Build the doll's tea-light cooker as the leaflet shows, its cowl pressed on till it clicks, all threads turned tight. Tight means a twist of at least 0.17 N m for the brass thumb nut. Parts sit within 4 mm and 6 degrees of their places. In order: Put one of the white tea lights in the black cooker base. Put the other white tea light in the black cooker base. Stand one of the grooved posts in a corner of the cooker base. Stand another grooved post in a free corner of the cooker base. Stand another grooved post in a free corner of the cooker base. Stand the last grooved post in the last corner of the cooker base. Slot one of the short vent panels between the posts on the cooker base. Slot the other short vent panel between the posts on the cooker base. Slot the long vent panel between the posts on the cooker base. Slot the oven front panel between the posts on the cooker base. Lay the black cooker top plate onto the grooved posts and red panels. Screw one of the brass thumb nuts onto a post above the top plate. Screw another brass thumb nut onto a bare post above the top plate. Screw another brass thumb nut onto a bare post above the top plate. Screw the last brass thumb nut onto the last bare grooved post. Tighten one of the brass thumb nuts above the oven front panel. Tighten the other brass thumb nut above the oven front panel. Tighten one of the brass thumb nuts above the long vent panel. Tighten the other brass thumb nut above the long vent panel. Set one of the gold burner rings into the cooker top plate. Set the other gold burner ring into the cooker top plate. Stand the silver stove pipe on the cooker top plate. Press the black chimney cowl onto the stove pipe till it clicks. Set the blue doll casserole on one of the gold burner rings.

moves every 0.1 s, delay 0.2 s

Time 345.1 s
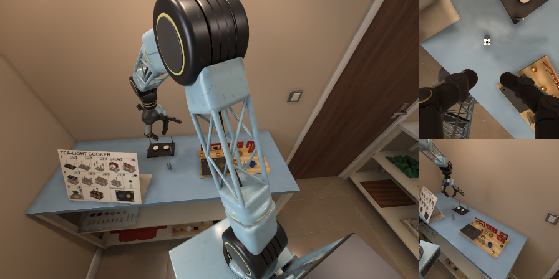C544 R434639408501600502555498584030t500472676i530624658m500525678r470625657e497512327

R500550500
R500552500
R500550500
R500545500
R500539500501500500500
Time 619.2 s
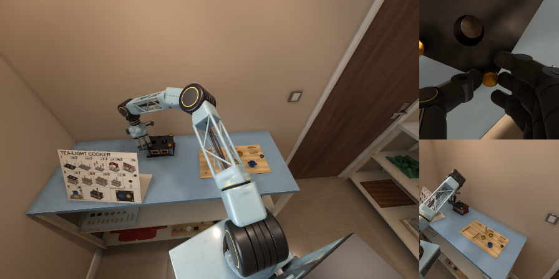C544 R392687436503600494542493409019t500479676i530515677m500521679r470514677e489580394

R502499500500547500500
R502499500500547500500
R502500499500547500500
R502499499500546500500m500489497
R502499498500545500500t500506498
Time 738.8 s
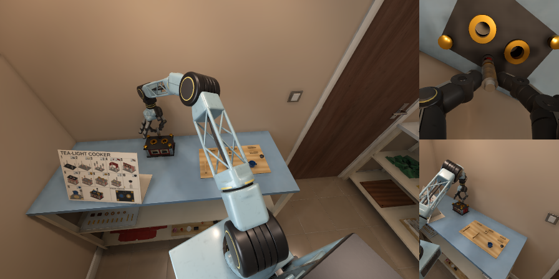C544 R410674461497600498418497443016t500480675i530599675m500518678r470606672e491564387

hold
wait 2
R500501499
R501502499499500501500
R501503500498500502500
R501505502
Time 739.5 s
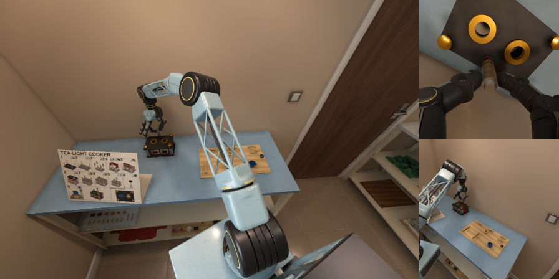C544 R410674461497600499418497443016t500480675i530599675m500518678r470606672e491564387

R500505502
R499504500
R500503499e502502502
R501504500e502503503
R501505500e501503502
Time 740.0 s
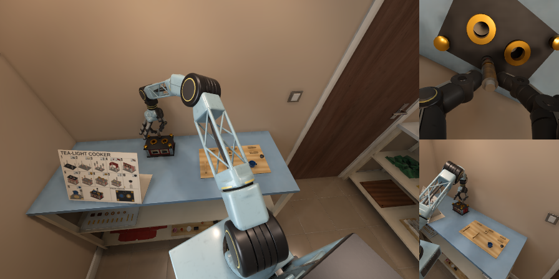C544 R410676461495600497418494443016t500480675i530599675m500518678r470606672e492566388

R500505500e500502501
R500503500e499501501
R500501500
hold
hold
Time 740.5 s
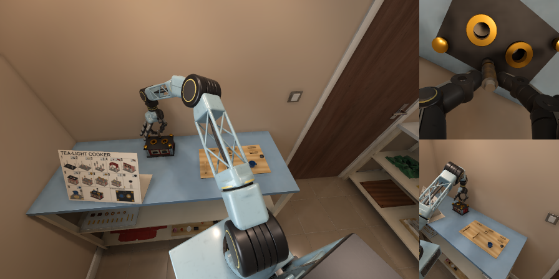C544 R410679461495600497418494443016t500480675i530599675m500518678r470606672e492568389

hold
Rt500505498m500492497r500501499
Rt500501500m500499500r500501500
Rt500499500m500501500r500501500
hold
R500495500t500499500m500500499
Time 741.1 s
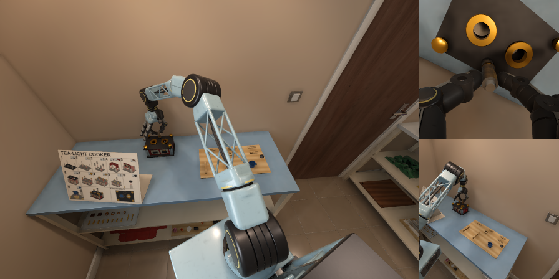C544 R410679461495600497418494443017t500479675i530599675m500520678r470605672e492567389

R500488500t500499500m500501500
R500480500t500495500m500504500
R501475500t500493500i500512492m500506500r500509494
R501476500t500495500i500518488m500504500r500511492
R500481500i500519487r500509494
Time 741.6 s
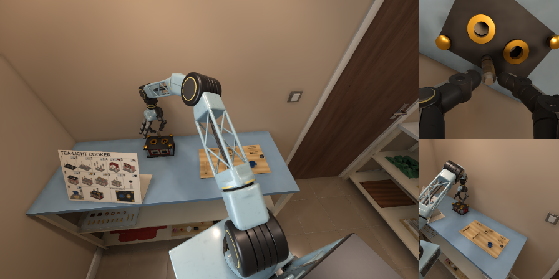C544 R410673461495600497418494443024t500476676i530600675m500523678r470605672e493566388

R500490499i500514490r500511491
Ri500508493
R500500500i500504496r500505496
Ri500503497r500505496
R501500500t500498500m500502500r500505496
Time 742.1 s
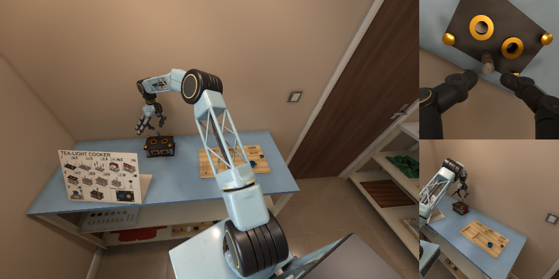C544 R410667461495600497418494443030t500472676i530621660m500526678r470618663e494562386

R509500498t500495500m500505500r500505496
R519500497500501500500
R531499496500502500500i500505496
R540499493500503499500r500502498
R551500492500503499500i500502498
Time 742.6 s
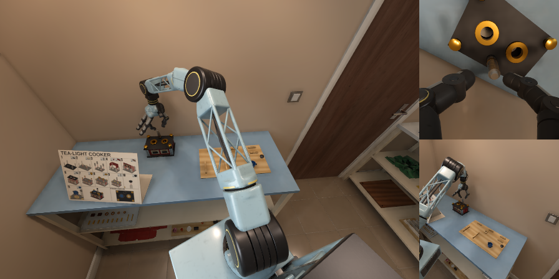C544 R415667460495600497417495444038t500468676i530622660m500530678r470623659e496560386

R559500490500504500500e541473490
R566500490500505500500e544472488
R568499489500505499500e542473485
R567499489500505499500
R567500489499505499500
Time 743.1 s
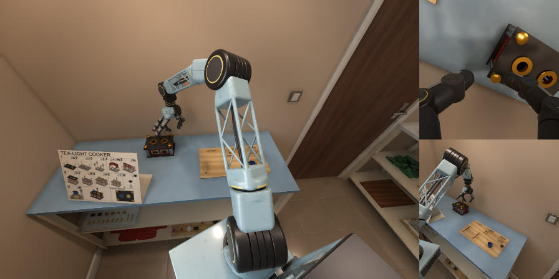C544 R444667456496600498413496450040t500467676i530625657m500530678r470623659e514546381

R568500489499506499500
R568500489500506499500
R568499489500506499500
R568499489499506499500
R568500489499506499500
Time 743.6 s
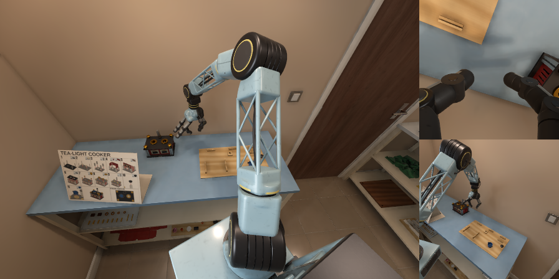C544 R479667450497600499409497459040t500467676i530625657m500530678r470623659e534534371

R568500489500506499500
R568500489500506499500
R567500489500506499500
R567500490500506499500
R568500489499506499500
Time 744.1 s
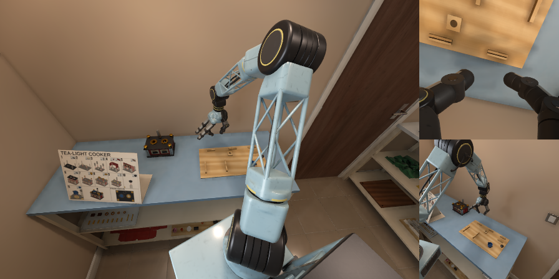C544 R515667444497600500405498469040t500467676i530625657m500530678r470623659e549526360

R568501489499506499500
R567502490500506499500
R567504489500506499500
R567507488500505499500e528503489
R566514489500505499500
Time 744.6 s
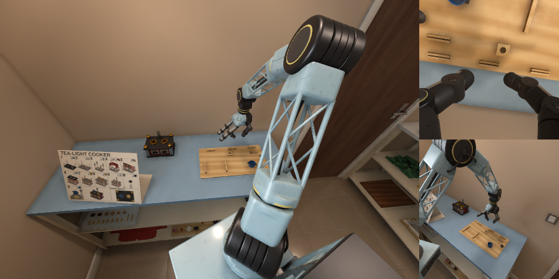C544 R550667439498600500402498479040t500467676i530625657m500530678r470623659e562523351

R563520490500505499500
R556526492500504499500
R547532493500504499500
R535536494500503499500
R523536496500502499500
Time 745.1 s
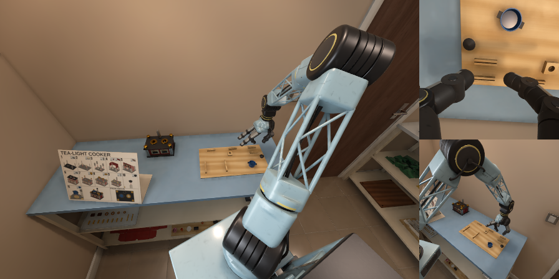C544 R582677434499600500401499487040t500467676i530625657m500530678r470623659e576527349

R513533498
R507529499
R503522500
R500515500
R500508500
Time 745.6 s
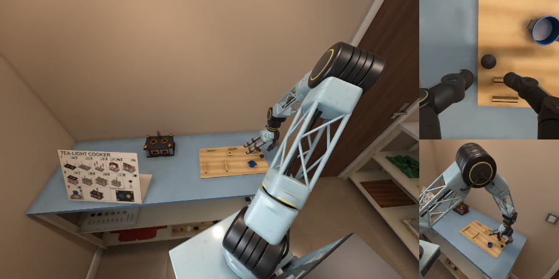C544 R592694432499600499400499490040t500467676i530625657m500530678r470623659e584536356

hold
hold
hold
hold
R499507500500504500500
R499515500500507500500
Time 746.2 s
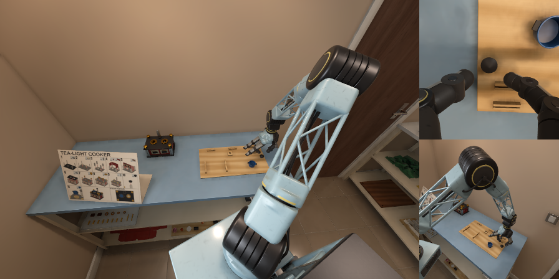C544 R592697432500600500401500490040t500467676i530625657m500530678r470623659e585538358

R499521501500510500500
R500520501500510500500
R500516500501508500500
R500512500501505499500
R500506499500503499500
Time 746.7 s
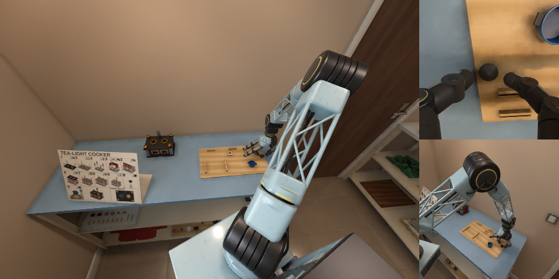C544 R592705432500600500400500504040t500467676i530625657m500530678r470623659e585542363

R499501500500501500500
hold
hold
hold
R500501500
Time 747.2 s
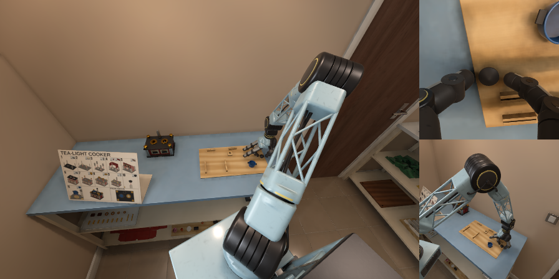C544 R592708432500600500400500508040t500467676i530625657m500530678r470623659e584544365

R500501500
R500501500
R499501500
R500502500
R500502500
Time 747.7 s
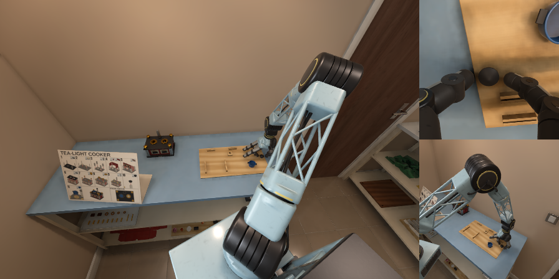C544 R592708432500600500400500508040t500467676i530625657m500530678r470623659e584544365

R500500500
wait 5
Rr500502498
Rt500504500m500496500
Rt500507500m500493500
Rt500510500m500490500
Rt500502499i500499501m500496499r500502498
Rt500506499i500495505m500492498r500499500
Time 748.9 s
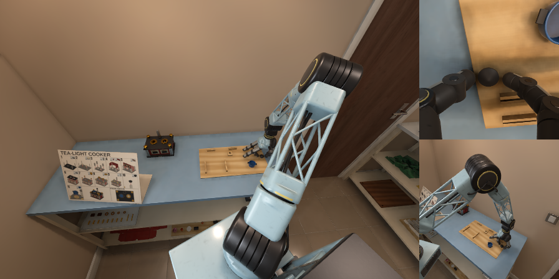C544 R592708432500600500400500508034t500470676i530625657m500527678r470622659e584544365

Rt500507498i500493506m500488496r500495504
Ri500492506m500489497r500493506
Rt500508498i500491507r500494504
Ri500494504r500495503
Ri500497502r500496503
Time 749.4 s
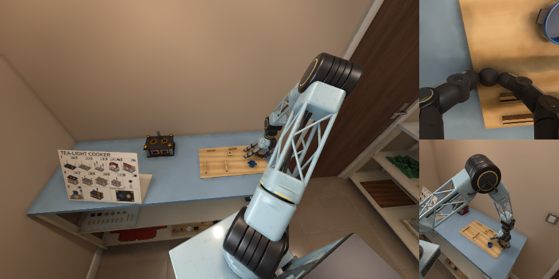C544 R592708432500600500400500508025t500474676i530618663m500522677r470615665e584544365

Rr500492505
R500499500i500502499r500494504
R500498500r500498501
R500495500r500498501
R500493500
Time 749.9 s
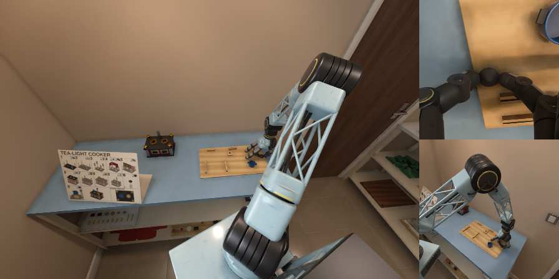C544 R592708432500600500400500508024t500475676i530606672m500522678r470605672e584544365

R499488500
R498481500r500497501
R496472500
R493464500r500497501
R485456502r500496502
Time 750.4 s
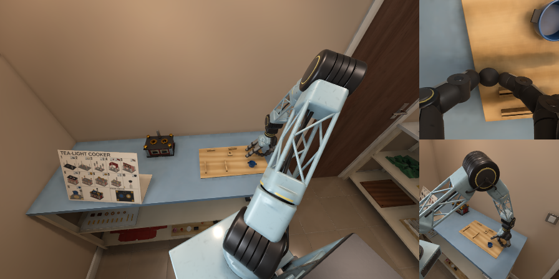C544 R591703432500600500400500508024t500475676i530608670m500522678r470602673e583541362

R474451504r500495502
R462452506
R452457508
R444466509
R440474510
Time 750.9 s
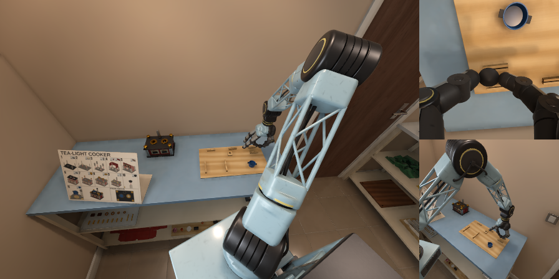C544 R581681434500600501400500508024t500475676i530608670m500522678r470596676e574528353

R436481510
R435485511
R435490510
R435493511
R434496510500501501500
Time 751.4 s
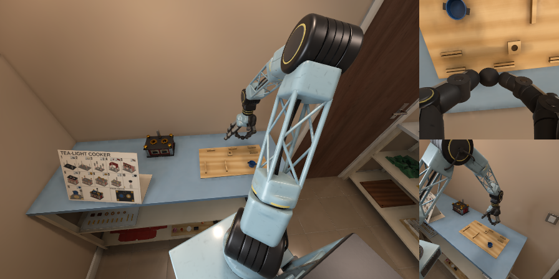C544 R550667439500600500400500508024t500475676i530608670m500522678r470595676e558522351

R433497510
R433498511
R433500511
R434501511
R434500510
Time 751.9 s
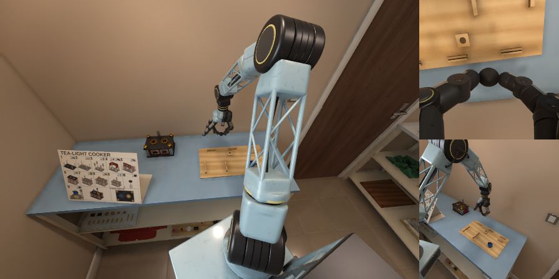C544 R515665444500600500400500509024t500475676i530608670m500522678r470595676e543523358

R434499510
R434500510
R434500511e470517517
R434500511e469518517
R433500510e467520516
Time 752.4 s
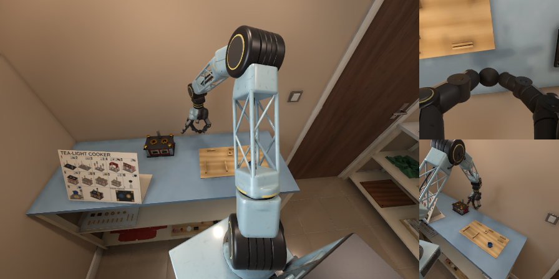C544 R484665449500600500400500509024t500475676i530608670m500522678r470595676e527530366

R433500510e464521515
R434500510e463523514
R435499511e463524513
R439500510e464525512
R444500508e467525510
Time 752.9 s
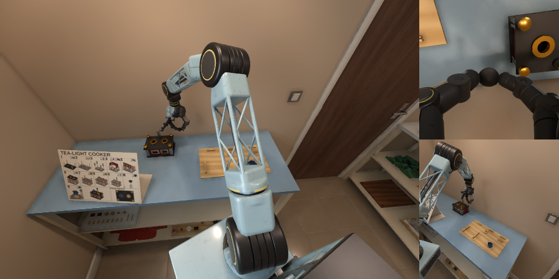C544 R446665455500600499400500509024t500475676i530608670m500522678r470595676e509540375

R452500507
R459500506501501501500
R466501505
R473503504
R483506503
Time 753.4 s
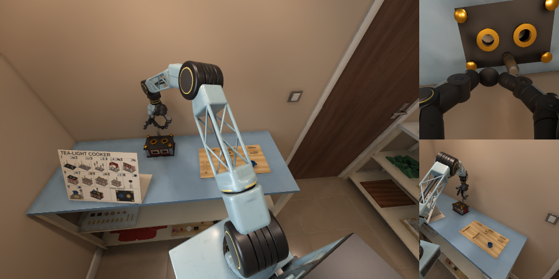C544 R418665459500600500400500509024t500475676i530608670m500522678r470595676e492553380

R492507502
R498506501
hold
hold
R500500500
